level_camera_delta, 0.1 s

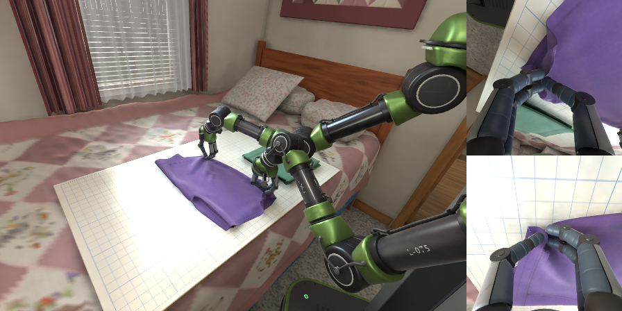R -72 584 915, 1 100 -1, 76 -1 -64, 3, tips 0 -9 141, 12 11 144, -12 11 144. L 171 543 650, 19 97 17, -96 15 23, 0, tips 0 5 141, 12 -7 144, -12 -6 143. Base. Camera 614, 5 53 85, 100 -9 0

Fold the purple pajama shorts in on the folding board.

R502504498500500500514t500490504i500506503m500507503 L500500500t500478486i500519490m500518490 B500500500
